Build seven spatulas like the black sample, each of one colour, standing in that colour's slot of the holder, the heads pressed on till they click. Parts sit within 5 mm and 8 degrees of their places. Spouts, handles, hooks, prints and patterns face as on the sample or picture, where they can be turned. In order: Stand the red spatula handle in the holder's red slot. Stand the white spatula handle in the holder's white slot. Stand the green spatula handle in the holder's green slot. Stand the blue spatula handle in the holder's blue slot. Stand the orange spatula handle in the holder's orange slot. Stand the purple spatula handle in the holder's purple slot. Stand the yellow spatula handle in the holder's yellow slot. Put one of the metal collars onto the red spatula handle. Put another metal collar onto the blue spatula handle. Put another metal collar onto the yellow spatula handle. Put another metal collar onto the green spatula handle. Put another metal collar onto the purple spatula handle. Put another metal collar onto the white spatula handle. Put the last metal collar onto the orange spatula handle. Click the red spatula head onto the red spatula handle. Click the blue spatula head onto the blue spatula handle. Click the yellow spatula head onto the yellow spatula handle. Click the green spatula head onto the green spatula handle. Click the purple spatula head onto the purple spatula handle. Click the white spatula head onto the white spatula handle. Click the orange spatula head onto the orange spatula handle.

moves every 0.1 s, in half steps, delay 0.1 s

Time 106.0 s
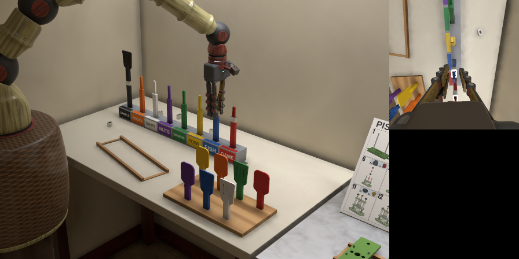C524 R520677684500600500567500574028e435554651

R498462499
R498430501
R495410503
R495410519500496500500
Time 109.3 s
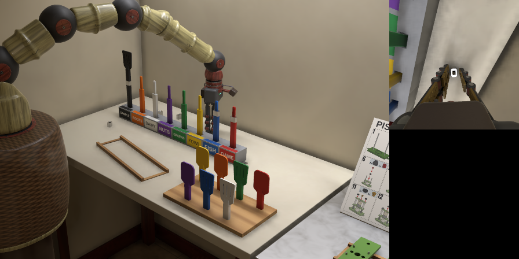C524 R518714725500600500534500594028e442590676

hold
hold
hold
hold
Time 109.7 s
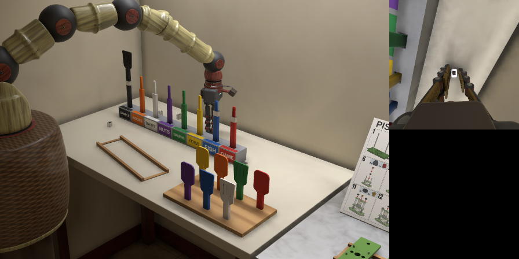C524 R518714725500600501534499594019e442590676

hold
hold
hold
hold
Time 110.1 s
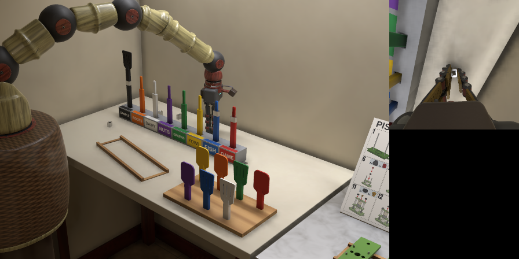C524 R518714725500600501534499594014e442590676

R498480499
R498462499
R498430499
R496406499
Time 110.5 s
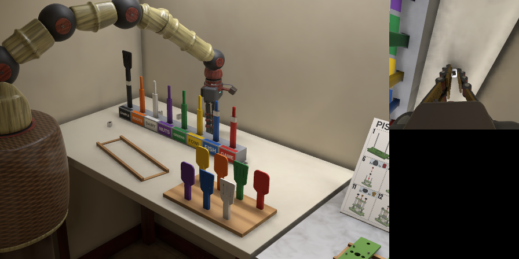C524 R518710726500600501534499594014e441585676

R495380495498502501500
R489370487498504501500
R482370474499510502500
R474374460499518502500
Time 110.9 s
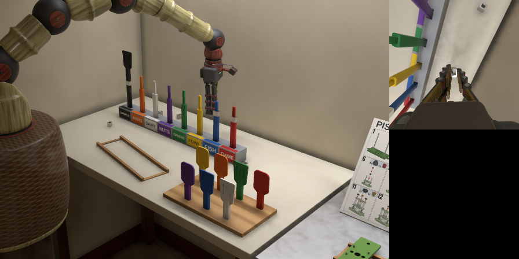C524 R517686724501600500536499593014e435568671

R464386443499526502500
R455398430499530502500
R451418422499532502500
R454438425498532501500
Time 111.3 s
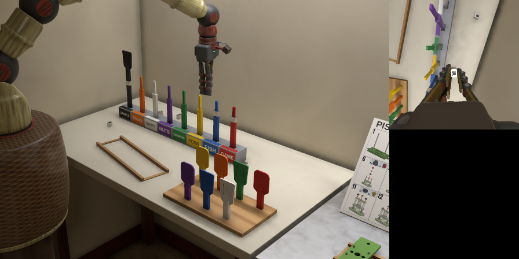C524 R510667714500600501550499587014e428553664

R462460442498528501500
R472476459498520501500
R484488475498512501500
R489494487
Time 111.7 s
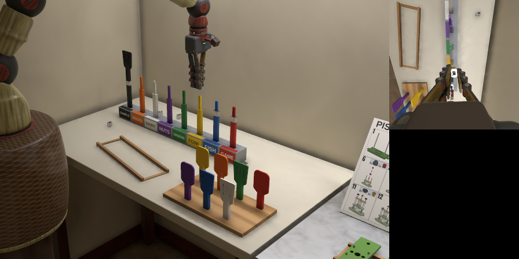C524 R503657701501600501565499576014e421541656

R493496494499502502500
hold
hold
hold
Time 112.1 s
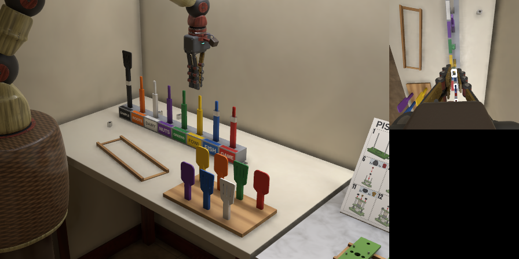C524 R502657700499600500567500574014e420540655

R502504494501500498500
R506514491
R511522489
R511526489501500498500
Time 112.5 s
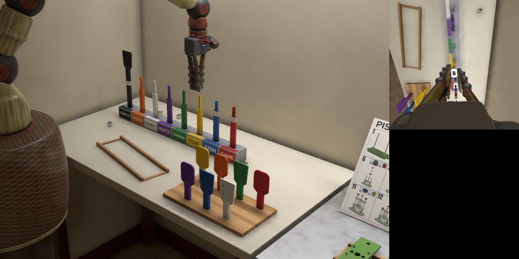C524 R504660698500600500567500574014e422542655

R506526491
R499524496
R498530499
R496542501
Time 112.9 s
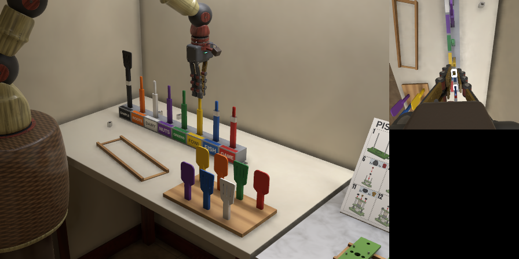C524 R505666697501600500567499574014e424544655

R496550501
R498548499
R496532499
R496516499501500498514
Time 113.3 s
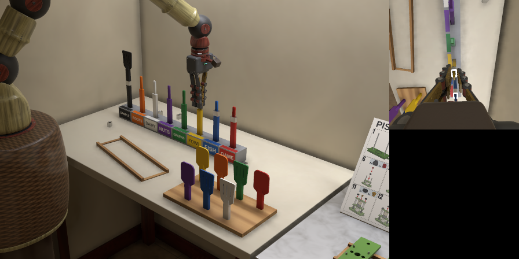C524 R505676697500600500567499574014e427549657

hold
R496498499500500500500
hold
hold
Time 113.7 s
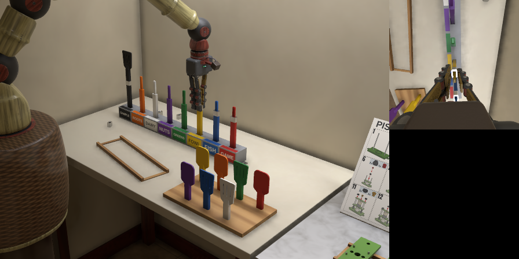C524 R505677697501600500567499574021e427549657

hold
hold
hold
hold
